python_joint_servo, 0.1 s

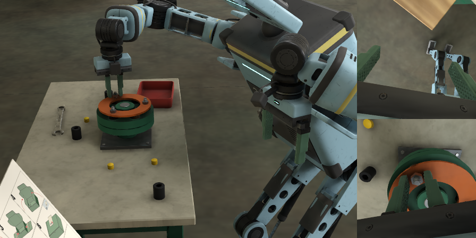R joints 137 55 -99 102 101 -94 143, 508 -311 135, 0 0 -100, -99 12 0, 25. L joints 156 78 -92 118 -66 115 -134, 361 393 250, 0 0 -100, 0 -100 0, 110. Torso joints 376. Base. Camera 993 1224 817, -38 -82 -44, -90 43 -2
right.servo_j([2.392, 0.967, -1.726, 1.775, 1.762, -1.640, 2.494])
right.gripper.move(0.025)
left.servo_j([2.718, 1.354, -1.608, 2.063, -1.149, 2.007, -2.340])
left.gripper.move(0.110)
torso.move(0.376)
base.move(0.000, 0.000, 0.000)

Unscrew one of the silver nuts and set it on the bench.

right.gripper.move(0.008)
